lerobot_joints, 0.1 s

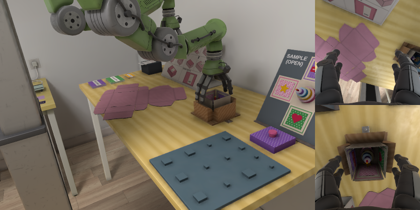R joints -18 26 17 51 141 116 -18, 581 -36 93, 0 0 -100, -100 6 0, 126, tips 19 -69 147, 18 72 147, -18 72 147, -18 -72 146. L joints 9 9 67 35 125 142 -136, 575 273 249, 0 0 -100, 31 -95 0, 126, tips 18 74 147, 18 -74 147, -18 -74 147, -18 74 147. Torso joints 819. Base. Camera -49 -779 476, 40 83 -39, 87 -48 -10
{"right_j1.pos": -17.9, "right_j2.pos": 26.4, "right_j3.pos": 17.0, "right_j4.pos": 51.2, "right_j5.pos": 141.4, "right_j6.pos": 116.0, "right_j7.pos": -17.7, "right_grip.pos": 100, "right_thumb_x.pos": 18.5, "right_thumb_y.pos": -69.5, "right_thumb_z.pos": 147.2, "right_index_x.pos": 18.4, "right_index_y.pos": 72.1, "right_index_z.pos": 146.8, "right_middle_x.pos": -18.4, "right_middle_y.pos": 72.0, "right_middle_z.pos": 146.9, "right_ring_x.pos": -18.4, "right_ring_y.pos": -71.9, "right_ring_z.pos": 146.4, "left_j1.pos": 8.5, "left_j2.pos": 8.9, "left_j3.pos": 66.6, "left_j4.pos": 34.6, "left_j5.pos": 124.7, "left_j6.pos": 141.7, "left_j7.pos": -135.8, "left_grip.pos": 100, "left_thumb_x.pos": 18.4, "left_thumb_y.pos": 74.0, "left_thumb_z.pos": 146.6, "left_index_x.pos": 18.4, "left_index_y.pos": -74.1, "left_index_z.pos": 146.5, "left_middle_x.pos": -18.4, "left_middle_y.pos": -74.1, "left_middle_z.pos": 146.5, "left_ring_x.pos": -18.4, "left_ring_y.pos": 74.1, "left_ring_z.pos": 146.5, "t1.pos": 819.0, "forward.pos": 0.0, "left.pos": 0.0, "turn_left.pos": 0.0}

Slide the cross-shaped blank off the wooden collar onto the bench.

{"right_j1.pos": -17.9, "right_j2.pos": 26.1, "right_j3.pos": 17.6, "right_j4.pos": 52.0, "right_j5.pos": 140.3, "right_j6.pos": 117.9, "right_j7.pos": -13.2, "right_grip.pos": 100, "right_thumb_x.pos": 18.5, "right_thumb_y.pos": -71.8, "right_thumb_z.pos": 147.1, "right_index_x.pos": 18.4, "right_index_y.pos": 72.2, "right_index_z.pos": 146.9, "right_middle_x.pos": -18.4, "right_middle_y.pos": 72.1, "right_middle_z.pos": 147.0, "right_ring_x.pos": -18.4, "right_ring_y.pos": -72.1, "right_ring_z.pos": 146.5, "left_j1.pos": 8.5, "left_j2.pos": 8.9, "left_j3.pos": 66.6, "left_j4.pos": 34.6, "left_j5.pos": 124.7, "left_j6.pos": 141.6, "left_j7.pos": -135.8, "left_grip.pos": 100, "left_thumb_x.pos": 18.4, "left_thumb_y.pos": 74.0, "left_thumb_z.pos": 146.6, "left_index_x.pos": 18.4, "left_index_y.pos": -74.1, "left_index_z.pos": 146.5, "left_middle_x.pos": -18.4, "left_middle_y.pos": -74.1, "left_middle_z.pos": 146.5, "left_ring_x.pos": -18.4, "left_ring_y.pos": 74.1, "left_ring_z.pos": 146.5, "t1.pos": 819.1, "forward.pos": 0.0, "left.pos": 0.0, "turn_left.pos": 0.0}
